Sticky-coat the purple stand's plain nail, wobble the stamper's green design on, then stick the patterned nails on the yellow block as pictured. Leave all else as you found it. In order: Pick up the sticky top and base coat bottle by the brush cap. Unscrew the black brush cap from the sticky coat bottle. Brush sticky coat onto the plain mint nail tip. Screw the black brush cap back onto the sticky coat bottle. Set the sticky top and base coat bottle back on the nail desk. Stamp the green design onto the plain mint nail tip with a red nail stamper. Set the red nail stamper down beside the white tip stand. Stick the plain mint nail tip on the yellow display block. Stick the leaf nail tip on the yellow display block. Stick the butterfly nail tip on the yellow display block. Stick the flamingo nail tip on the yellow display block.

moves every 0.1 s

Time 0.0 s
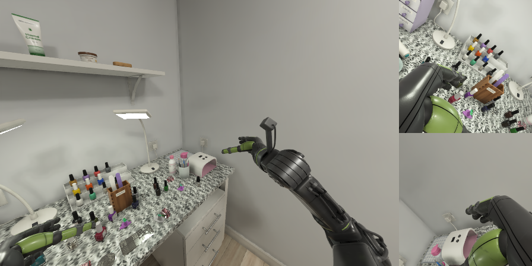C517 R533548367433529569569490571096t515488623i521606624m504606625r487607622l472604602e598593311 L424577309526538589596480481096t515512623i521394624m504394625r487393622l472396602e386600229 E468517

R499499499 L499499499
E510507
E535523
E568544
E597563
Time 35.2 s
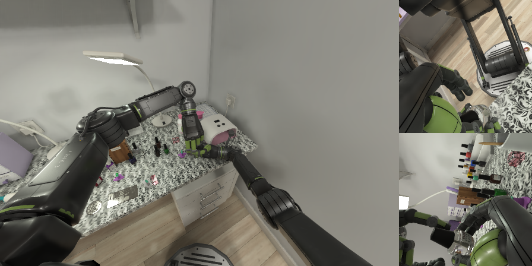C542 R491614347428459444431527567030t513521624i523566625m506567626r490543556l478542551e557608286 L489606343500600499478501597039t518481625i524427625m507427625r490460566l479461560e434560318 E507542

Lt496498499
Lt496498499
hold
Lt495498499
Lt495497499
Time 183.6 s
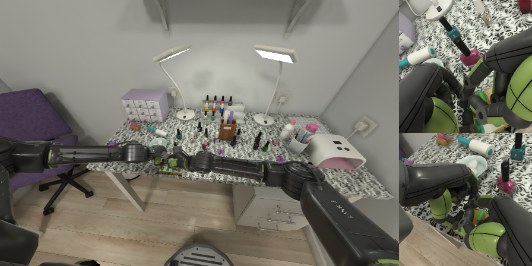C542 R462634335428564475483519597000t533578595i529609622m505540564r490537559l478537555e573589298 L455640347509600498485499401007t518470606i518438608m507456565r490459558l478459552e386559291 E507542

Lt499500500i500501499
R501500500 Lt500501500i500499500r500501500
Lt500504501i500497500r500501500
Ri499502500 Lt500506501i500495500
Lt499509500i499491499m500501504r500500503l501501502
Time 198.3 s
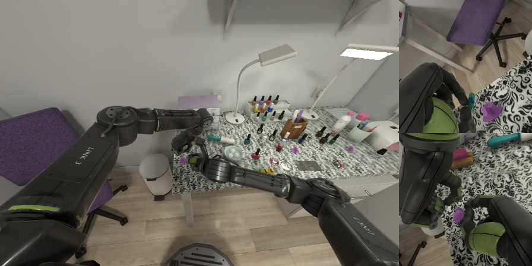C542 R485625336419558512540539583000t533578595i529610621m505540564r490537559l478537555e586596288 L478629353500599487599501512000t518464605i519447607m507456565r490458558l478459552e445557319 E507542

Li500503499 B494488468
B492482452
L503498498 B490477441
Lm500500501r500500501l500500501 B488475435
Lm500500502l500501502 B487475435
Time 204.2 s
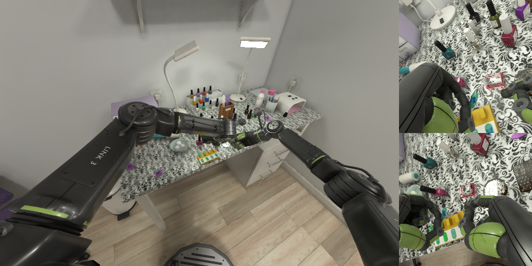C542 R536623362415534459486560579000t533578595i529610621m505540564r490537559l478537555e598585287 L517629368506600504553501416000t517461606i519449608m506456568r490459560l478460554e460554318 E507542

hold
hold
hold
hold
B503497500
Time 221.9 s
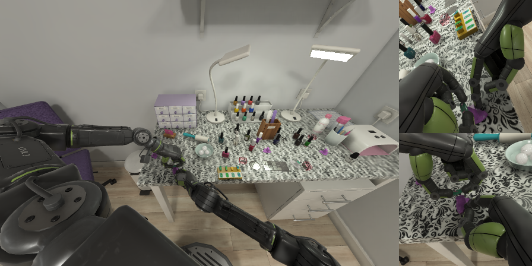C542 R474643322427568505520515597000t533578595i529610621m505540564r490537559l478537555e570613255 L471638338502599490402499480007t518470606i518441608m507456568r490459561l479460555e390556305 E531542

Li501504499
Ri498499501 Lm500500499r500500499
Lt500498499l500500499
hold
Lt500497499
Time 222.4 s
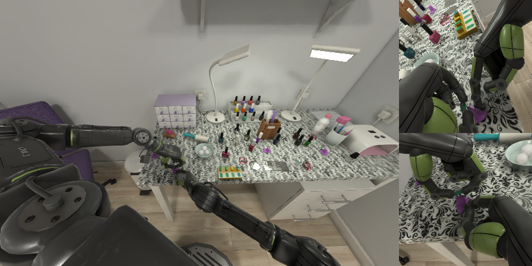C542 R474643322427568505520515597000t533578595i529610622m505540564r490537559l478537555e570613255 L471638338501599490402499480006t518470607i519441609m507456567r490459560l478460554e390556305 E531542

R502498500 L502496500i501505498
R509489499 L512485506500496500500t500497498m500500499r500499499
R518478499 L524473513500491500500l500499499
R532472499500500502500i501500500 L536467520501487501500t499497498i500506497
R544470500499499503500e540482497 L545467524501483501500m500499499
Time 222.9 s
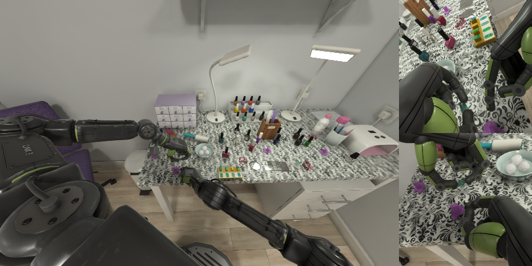C542 R482635322426567505520515597000t533578595i527609622m505540564r490537559l478537555e578611255 L481629344502600490405499468005t518468607i519441609m507456566r490458559l478459553e394557309 E531542

R551475502499498504500e546478493 L551471523500479500500
R554481503499498505500e546478488 L554477519500476500500t500496498i501506497r500500499
R557487503499498505500e545478482 L556485512500473500500m500500499l501500499
R559492502499498505500e543476478 L559490507500471500500i500502500
R560496502500499505500e539475477 L559496501501470500500t500498500i500502500e561513534
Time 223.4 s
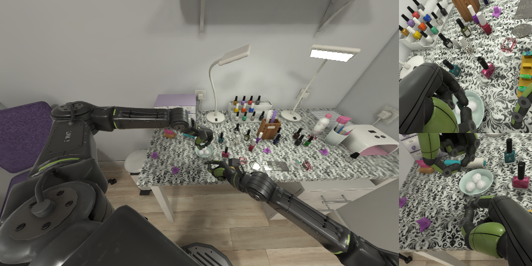C542 R512626324420561501516519597000t533578595i528609622m505540564r490537559l478537555e602598246 L510618354505600492429498429000t518464605i519448606m507456565r490458558l479459553e415559329 E531542

R561499503499499504500e534475477 L557501497501470500500t500498500i500502500r500499499e566516529
R560501503499498504500e528477478 L551509490500470500500t500498500i500502500e569517522
R559502502499498505500 L545516483500470500500t500498500i500502500e569518514
R556506502499498506500 L534528472501471500500i500502500
R548508502499498505500 L523537464501473500500t500497499i500503499
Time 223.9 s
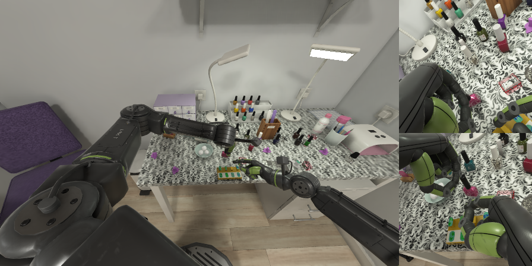C542 R541626326416554499512521597000t533578595i528609622m505540564r490537559l478537555e615589234 L534623350508600497472499404000t518462605i519450607m507456565r490457557l479459552e451569339 E531542

R520513499500499503500 L513537472500481500500
R491515498 L505531485500490500500
R484509499 L500518494t500497499
R492502500 L498506498500499500500
hold
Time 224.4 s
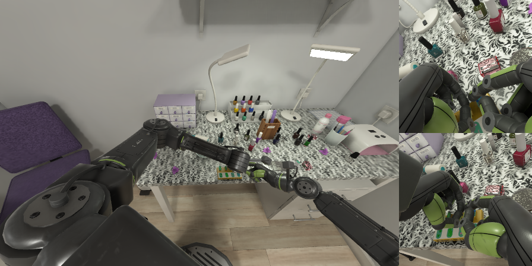C542 R547632326414551498510521597000t533578595i528609622m505540564r490537559l478537555e614593233 L540639340508600500496500400000t517462605i520450607m507456565r490457557l479459552e462580337 E531542

R499499499
hold
hold
hold
hold
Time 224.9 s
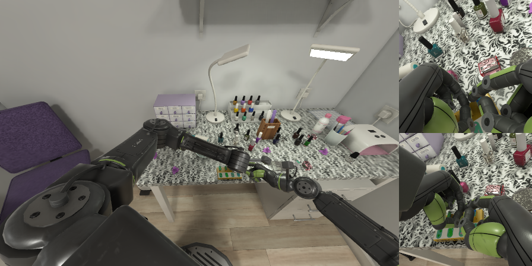C542 R547632326414551498510522597000t533578595i528609622m505540564r490537559l478537555e614593233 L540639340508600500496500400000t517462605i519450607m507456565r490457557l479459552e462580337 E531542

hold
hold
R519484500 L496477509500505500500
R535472501 L491456521500512500500t500503502i499495501m500500502r500501502l500500502
R526478500 L484452530500520500500t500508501i498486501m500501505r500502506l501501505
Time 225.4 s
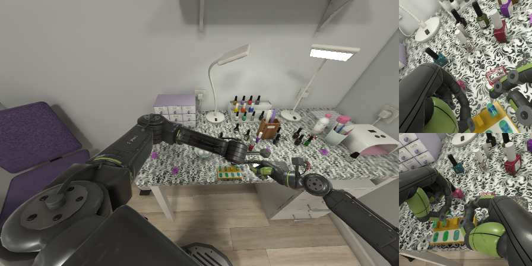C542 R554626326414551498510521597000t533578595i528609622m505540564r490537559l478537555e616590231 L538629344508600499488500401000t517462606i519449607m507456565r490458558l479459553e456574338 E531542

L477459534500525500500t500511500i498482501m500501508r500501504l500501504e448468503
L465469531500528499500t500511501i498486500e438473495
L454481522500530499500t500508502m499500505r500500502l500500502e433480486
L447490514500530500500t500504500l500500502
R500499499 L444496507500530500500
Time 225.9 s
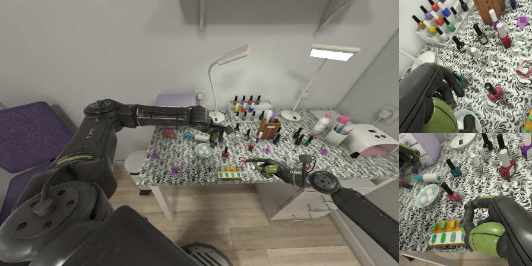C542 R556624326414551498510522597000t533578595i528609622m505540564r490537559l478537555e617589230 L520616358506600495444499417016t517475608i517431608m506457574r490459563l479460557e423561333 E531542

L444502502500529499500r500500502l500500501
L445508498500527500500
L446514491500525500500
L446521483500525500500r500501501l500501501
L448527477500524500500
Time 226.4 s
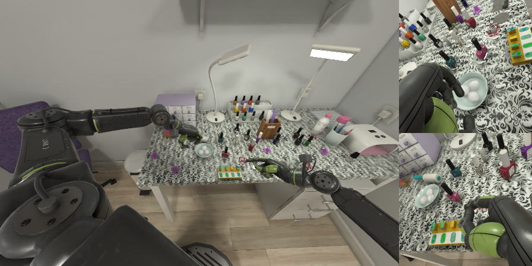C542 R557624326414551498510522597000t533578595i528609622m505540564r490537559l478537555e617589230 L487622355503600491409499459017t517476606i517431608m506457575r490459566l478460559e398558315 E531542

L451529474500522500500
L466521480500515500500
L487508491
hold
L501499499
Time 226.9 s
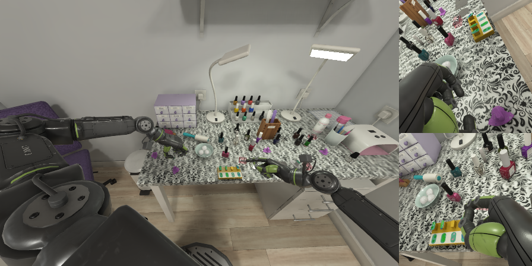C542 R557624327414551498510522597000t533578595i528609622m505540564r490537559l478537555e617589231 L473631347502599490402499480017t517476606i517431608m506457575r490460566l478461560e392557308 E531542

hold
hold
hold
hold
R488497499498506501500e504489503
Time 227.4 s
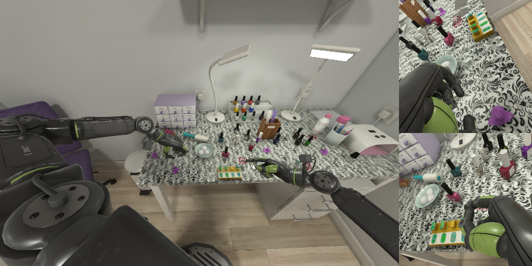C542 R557624327414551498510522597000t533578595i528609622m505540564r490537559l478537555e617589231 L472631347501599490402499480017t517476606i517431608m506457575r490460566l478461560e392557307 E531542

R476495498496512502500e507481504
R471494496496514502500e504486505
R469495495495514502500e498499506
R466496496495514503500e491515506 L501499499
R465497497496514503500e482531505
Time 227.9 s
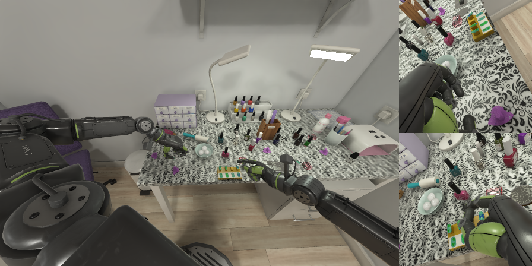C542 R540623326414548514532530590000t533578595i528609622m505540564r490537559l478537555e617587233 L472631347501599490402499480017t517476606i517431608m506457575r490460566l478461560e392557308 E531542

R462497498495516502500e472543506 L507501498502501500500
R454498497494519502500 L524507493506504501500
R448501497493521503500 L538513488509505501500
R445505498493523504500 L543515488510506501500
R446511497493523504500e434537520 L543515488509506501500
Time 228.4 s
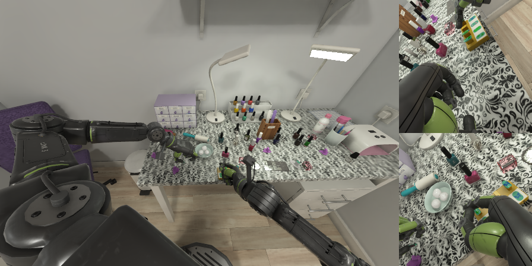C542 R515624325420547538559543569000t533578595i528609622m505540564r490537559l478537555e594611241 L486637344499600501401500487017t517476606i517431608m506457575r491460566l478461560e398561315 E531542

R448519496493523504500e432530515 L543515487510506501500e528513525
R458520496494520503500e441522508 L536512489509505501500
R479511497 L519505494
L505501498502500500500
R501499499500500500500
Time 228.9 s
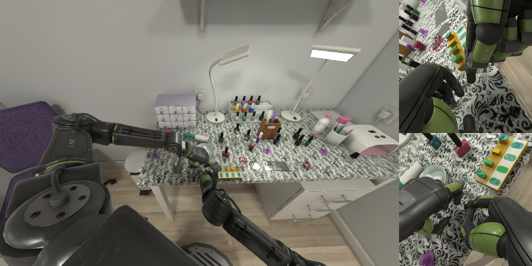C542 R498631325431548554572551547000t533578595i528609622m505540564r490537559l478537555e571620244 L501642341499599512400499494017t517476606i517431608m506457575r491460566l478461560e408566323 E531542

hold
hold
hold
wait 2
L499499499
hold
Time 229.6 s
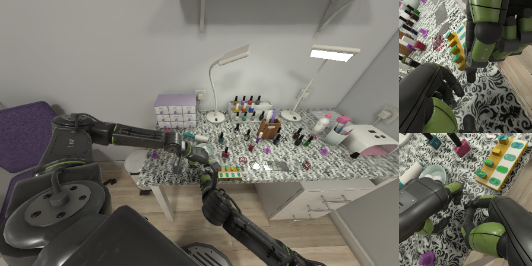C542 R498631325431548554572551547000t533578595i528609622m505540564r490537559l478537555e571620245 L500642341499599513400500494017t517476606i517431608m506457575r491460566l478461560e408566323 E531542

hold
L500499499
hold
L500500499
L500502499
L500504499
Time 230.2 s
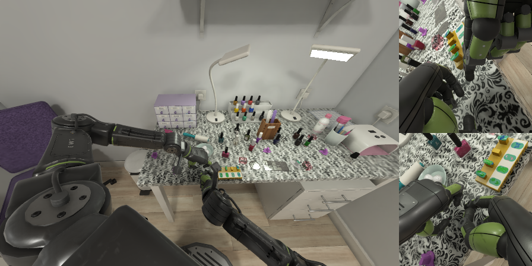C542 R498631325431548554572551547000t533578595i528609622m505540564r490537559l478537555e571620245 L500643341499599513400500494017t517476606i517431608m506457575r491460566l478461560e408566323 E531542

L501504498
L501502497
L501501496
L501501495
L501502494
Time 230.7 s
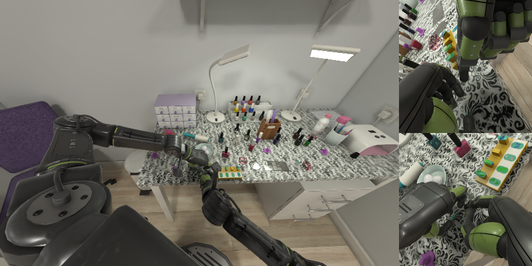C542 R498631325431548554572551547000t533578595i528609622m505540564r490537559l478537555e571620245 L500644340499599513400500494017t517476606i517431608m506457575r491460566l478461560e408567323 E531542

L500503494
L500503495
L501503495
L501503495
L501502496
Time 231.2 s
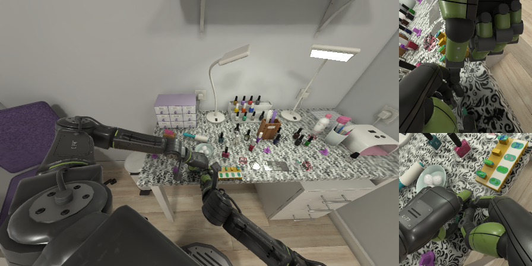C542 R498631325431548554572551547000t533578595i528609622m505540564r490537559l478537555e571620245 L500647337499599513400500494017t517476606i517431608m506457575r491460566l478461560e408568323 E531542

L501501496
hold
hold
L500500499
hold
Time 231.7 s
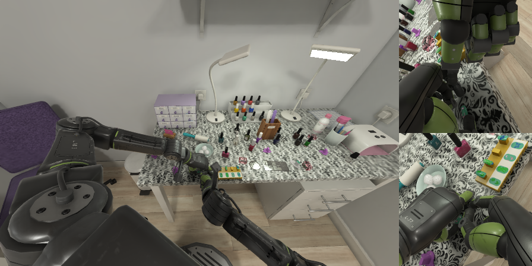C542 R498631325431548554572551547000t533578595i528609622m505540564r490537559l478537555e571620245 L501647337499599513400500494017t517476606i517431607m506457575r490460566l478461560e408569323 E531542

hold
hold
R494506500504505504500
R488512501507509508500 Li500499501
R486511504506507506500
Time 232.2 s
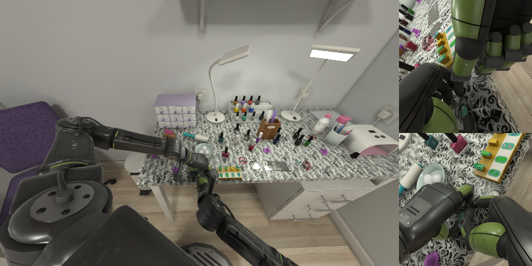C542 R495635326433539562572553545000t533578595i528609622m505540564r490537559l478537555e567623241 L501647337499599513400500494017t517476606i517431607m506457575r491460566l478461560e408568323 E531542

R487507508e490498508
R489505509e496492516
R493504508e497493513
R495503504i501501499e496497507
R498502501
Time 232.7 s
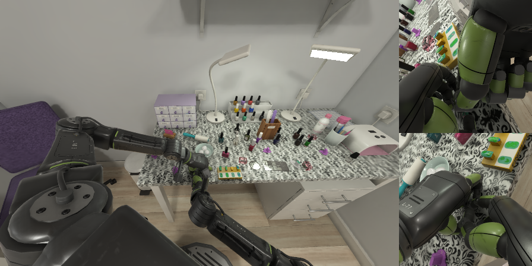C542 R490637330433538564572553545000t533578595i529610621m505540564r490537559l478537555e564622245 L501647337499599513400500494017t517476606i517430607m506457575r491460566l478461560e408568323 E531542

R499502500
R500501500
L499499499t499500500i499500501
L498499499
L496500499
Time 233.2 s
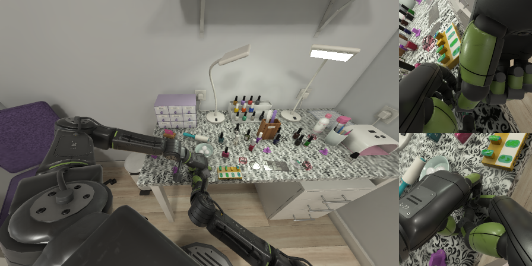C542 R490638330433538564572552545000t533578595i529610621m505540564r490537559l478537555e563622246 L500647337499599513400500494017t517476606i517430608m506457575r490460566l478461560e408568323 E531542

L495500499
R500497499i499501500
R501495498i499500500
R506493495
R511492490e507503491
